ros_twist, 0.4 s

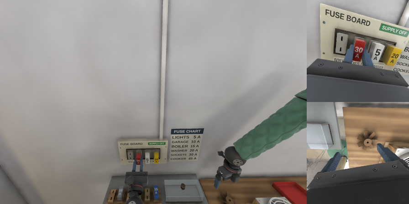R 412 -526 1025, 0 0 -100, 0 -100 0, 110. L 600 -63 1137, 95 -24 21, -24 -97 0, 24. Camera 148 -29 1667, 90 -25 -35, -27 -96 0

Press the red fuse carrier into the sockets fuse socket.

right_twist: {linear: {x: -0.001, y: 0.000, z: 0.000}, angular: {x: 0.00, y: 0.00, z: 0.00}}
right_gripper: {position: 0.110}
left_twist: {linear: {x: 0.022, y: -0.006, z: 0.000}, angular: {x: 0.00, y: 0.00, z: 0.00}}
left_gripper: {position: 0.000}
